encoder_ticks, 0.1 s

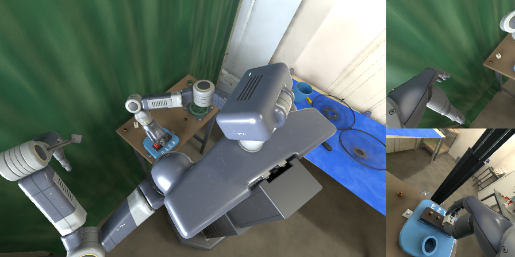R joints -26 80 -87 38 111 -110 -129, 360 129 81, -3 -2 -100, -96 -29 3, 16, tips 16 33 124, 24 64 125, 6 64 125, -10 42 56, -22 42 51. L joints 94 81 -41 99 87 -103 -1, 354 476 326, 0 0 -100, -100 0 0, 96, tips 15 12 123, 21 -106 124, 4 -106 125, -13 -107 122, -28 -104 102. Torso joints 598. Base. Camera -63 297 956, 39 -34 -86, -53 -84 9
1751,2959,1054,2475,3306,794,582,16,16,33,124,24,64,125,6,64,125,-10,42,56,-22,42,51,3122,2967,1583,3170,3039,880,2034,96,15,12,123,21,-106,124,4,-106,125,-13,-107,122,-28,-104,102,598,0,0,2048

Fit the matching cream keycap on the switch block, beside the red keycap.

1747,2949,1054,2462,3300,799,572,1,18,51,117,22,53,122,6,55,121,-10,42,56,-21,41,52,3122,2967,1583,3170,3039,880,2034,96,15,12,123,21,-106,124,4,-106,125,-13,-107,122,-28,-104,102,598,0,0,2048
